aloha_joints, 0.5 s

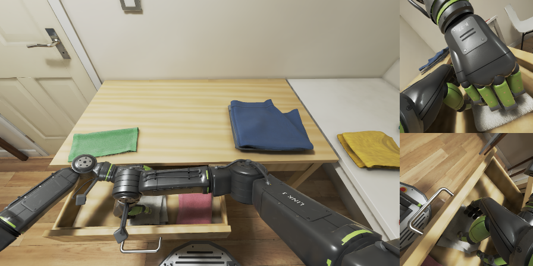R joints 53 -15 -91 81 49 -76 1, 264 207 738, 8 -34 -94, -5 94 -35, 48, tips 15 15 124, 21 78 125, 4 78 125, -12 79 122, -27 81 109. L joints 11 53 -31 95 115 -65 -84, 343 195 744, -6 -41 -91, -6 91 -41, 49, tips 15 -15 124, 21 -79 126, 4 -79 125, -13 -78 122, -28 -81 109. Torso joints 380. Base. Head 0 49. Camera 99 3 1346, 66 0 -75, 0 -100 0
[0.192, 0.927, -0.547, 1.665, 2.003, -1.138, -1.466, 0.51, 0.015, -0.015, 0.124, 0.021, -0.079, 0.126, 0.004, -0.079, 0.125, -0.013, -0.078, 0.122, -0.028, -0.081, 0.109, 0.923, -0.258, -1.590, 1.422, 0.863, -1.330, 0.020, 0.51, 0.015, 0.015, 0.124, 0.021, 0.078, 0.125, 0.004, 0.078, 0.125, -0.012, 0.079, 0.122, -0.027, 0.081, 0.109, 0.380, 0.000, 0.000, 0.000, 0.001, 0.852]

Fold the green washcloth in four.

[0.251, 1.003, -0.590, 1.775, 1.940, -1.097, -1.317, 0.51, 0.015, -0.016, 0.124, 0.021, -0.079, 0.125, 0.004, -0.079, 0.125, -0.013, -0.078, 0.122, -0.028, -0.081, 0.109, 0.935, -0.210, -1.546, 1.523, 0.861, -1.307, 0.029, 0.50, 0.015, 0.015, 0.124, 0.021, 0.079, 0.125, 0.004, 0.079, 0.126, -0.012, 0.079, 0.122, -0.027, 0.081, 0.109, 0.380, 0.000, 0.000, 0.000, 0.000, 0.852]
